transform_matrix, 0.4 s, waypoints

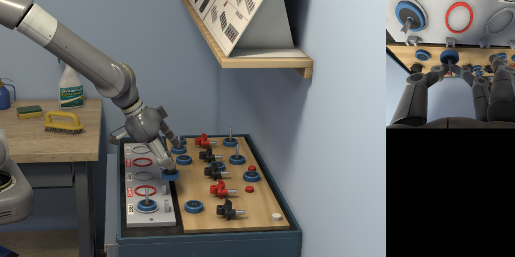R 512 -167 113, 50 -10 -86, 32 95 8, 3, tips 0 -15 175, 30 95 176, 0 11 177, -30 95 176. Base. Camera -168 -1582 799, 44 83 -35, 89 -46 2
matrix: -0.804 0.317 0.503 0.512 0.310 0.945 -0.100 -0.167 -0.507 0.075 -0.859 0.113; gripper: 0.003; thumb: 0.000 -0.015 0.175; index: 0.030 0.095 0.176; middle: 0.000 0.011 0.177; ring: -0.030 0.095 0.176
base: 0.000 0.000 0.000

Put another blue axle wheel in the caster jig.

matrix: -0.809 0.317 0.495 0.460 0.311 0.945 -0.097 -0.130 -0.499 0.076 -0.863 0.094; gripper: 0.000; thumb: 0.000 -0.011 0.173; middle: 0.000 0.002 0.173
